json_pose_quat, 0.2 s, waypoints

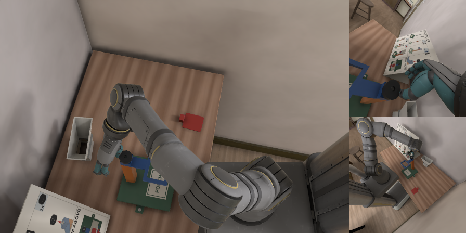R 425 -80 239, 0 0 -100, 58 81 0, 40, tips 10 16 104, 17 69 106, 4 68 105. Base. Camera 297 197 1166, -4 -40 -91, -100 1 3
{"arm": {"position": [0.425, -0.080, 0.239], "rotation": [0.001, -0.307, -0.952, 0.001], "gripper": 0.040, "thumb": [0.010, 0.016, 0.104], "index": [0.017, 0.069, 0.106], "middle": [0.004, 0.068, 0.105]}, "base": [0.000, 0.000, 0.000]}

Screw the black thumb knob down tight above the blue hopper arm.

{"arm": {"position": [0.404, -0.087, 0.239], "rotation": [0.001, -0.308, -0.951, 0.001], "gripper": 0.049, "thumb": [0.014, 0.006, 0.104], "index": [0.017, 0.069, 0.105]}}
